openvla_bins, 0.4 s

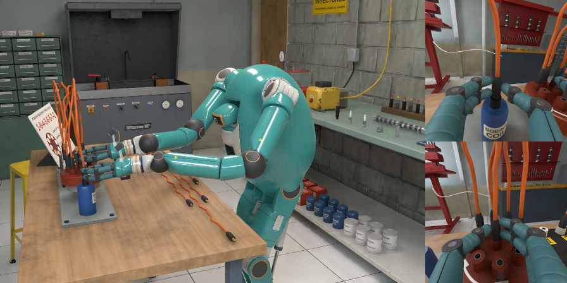R -458 57 1583, -96 21 -20, -25 -25 94, 12, tips 0 -16 145, 12 13 147, -12 14 147. L -403 98 1435, -99 14 -6, -9 -27 96, 13, tips 0 16 145, 12 -14 147, -12 -14 146. Base. Camera 595, -1 -97 -25

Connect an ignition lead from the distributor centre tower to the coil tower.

128 128 128 128 128 128 41 128 126 128 128 132 128 128 131 128 128 128 128 128 128 128 36 128 130 128 128 127 128 128 127 128 128 128 128
